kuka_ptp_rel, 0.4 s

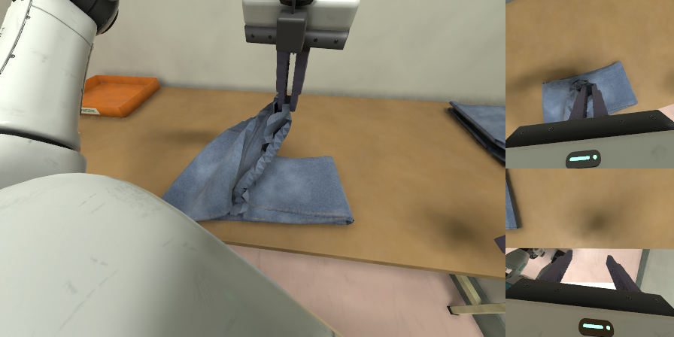R joints 105 54 -87 100 102 -104 28, 450 -275 912, 0 0 -100, 34 -94 0, 84. L joints 124 39 -87 106 104 -103 84, 443 174 1021, 30 8 -95, 27 -96 0, 12. Torso joints 216. Base. Head 35 48. Camera 135 45 1184, 55 38 -74, 57 -82 0

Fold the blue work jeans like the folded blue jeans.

R: PTP_REL {A1 0.02, A2 0.03, A3 0.01, A4 0.06, A5 0.01, A6 -0.01, A7 0.04}
R: GRIP(83.4)
L: PTP_REL {A1 1.16, A2 -5.64, A3 -4.88, A4 -3.71, A5 0.52, A6 0.16, A7 1.86}
L: GRIP(6.3)
